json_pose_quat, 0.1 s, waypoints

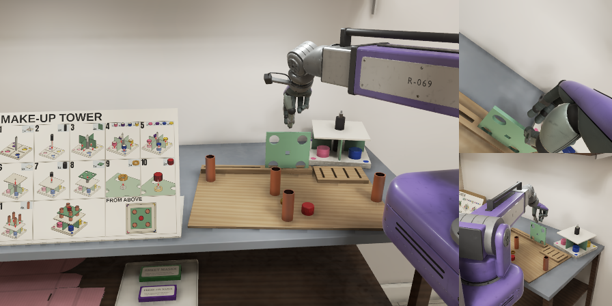R 674 199 169, 1 0 -100, 98 -19 1, 14, tips 16 34 121, 23 63 122, 6 62 122, -9 31 78, -18 32 69. Base. Camera -376 524 538, 91 -13 -39, -14 -99 -1
{"arm": {"position": [0.674, 0.199, 0.169], "rotation": [0.003, 0.771, 0.637, 0.000], "gripper": 0.014, "thumb": [0.016, 0.034, 0.121], "index": [0.023, 0.063, 0.122], "middle": [0.006, 0.062, 0.122], "ring": [-0.009, 0.031, 0.078], "little": [-0.018, 0.032, 0.069]}, "base": [0.000, 0.000, 0.000]}

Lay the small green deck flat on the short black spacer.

{"arm": {"position": [0.672, 0.201, 0.163], "rotation": [-0.001, 0.770, 0.638, 0.001], "gripper": 0.015, "thumb": [0.015, 0.033, 0.122], "index": [0.023, 0.064, 0.124], "middle": [0.006, 0.062, 0.123], "ring": [-0.009, 0.032, 0.077], "little": [-0.018, 0.032, 0.071]}}
